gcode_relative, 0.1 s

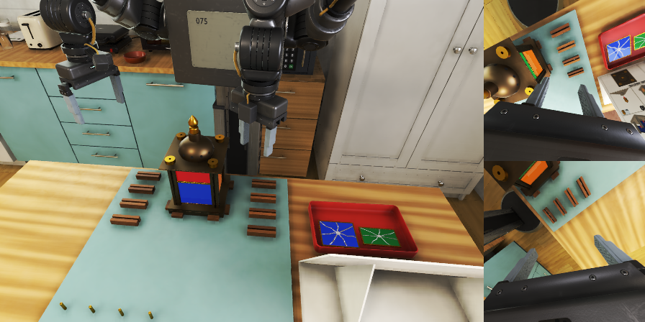R 458 -231 273, 0 0 -100, 95 -31 0, 110. L 491 160 241, 0 -1 -100, 50 87 0, 56. Base. Camera 1005 224 610, -77 -14 -63, -19 98 1

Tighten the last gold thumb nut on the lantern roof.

T1 G91 G1 X0.0 Y0.0 Z0.0 A0.0 B0.0 C0.0 S110.0
T2 G91 G1 X-4.6 Y12.7 Z4.1 A-0.1 B0.0 C3.7 S77.3
